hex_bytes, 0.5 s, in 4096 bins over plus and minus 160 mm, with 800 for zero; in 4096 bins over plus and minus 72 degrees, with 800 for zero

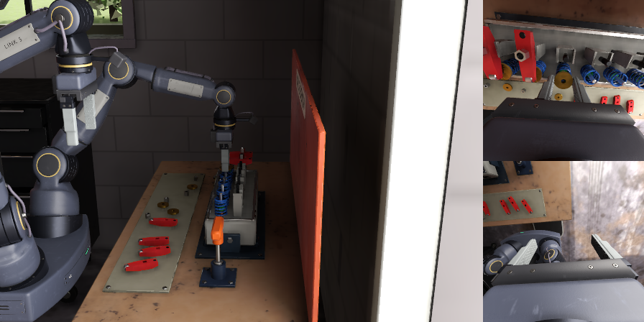R -322 301 1105, 0 100 0, -4 0 -100, 110. L -53 569 1673, 0 100 0, -4 0 -100, 36. Base. Camera 738, 0 32 95, 100 1 0

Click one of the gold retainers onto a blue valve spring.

8008008008008008000008037F8879800800800C28800800800
